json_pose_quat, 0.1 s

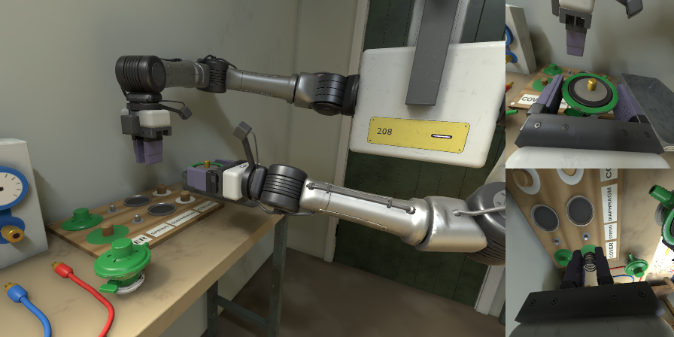R 502 -488 159, -1 1 -100, -5 100 1, 20. L 457 -355 140, 5 -100 0, -100 -5 0, 78. Base. Camera 842 -6 294, -82 -51 -27, -53 84 4
{"right": {"position": [0.502, -0.488, 0.159], "rotation": [0.003, 0.025, -1.000, -0.005], "gripper": 0.020}, "left": {"position": [0.457, -0.355, 0.140], "rotation": [0.487, 0.512, -0.488, 0.512], "gripper": 0.078}, "base": [0.000, 0.000, 0.000]}

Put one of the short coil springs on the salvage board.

{"right": {"position": [0.518, -0.534, 0.127], "rotation": [-0.001, 0.026, -1.000, -0.002], "gripper": 0.014}, "left": {"position": [0.457, -0.355, 0.141], "rotation": [0.488, 0.511, -0.488, 0.512], "gripper": 0.068}}
